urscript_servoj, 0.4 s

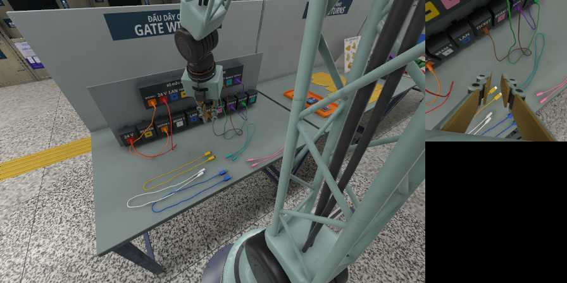R joints 3 8 133 -26 27 62, 571 -100 206, 23 -22 -95, -68 -74 1, 25. Torso joints 18. Base. Head -29 44. Camera 51 171 630, 62 -35 -70, -48 -88 0
servoj([0.0577, 0.1353, 2.3236, -0.4625, 0.4759, 1.0752])
rq_move(219)
set_torso([0.018])
set_base([0.000, 0.000, 0.0000])
set_head([-0.5052, 0.7761])

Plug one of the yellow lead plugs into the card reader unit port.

servoj([-0.0365, 0.2119, 2.3651, -0.5923, 0.5110, 1.6650])
set_base([0.000, 0.000, 0.0005])
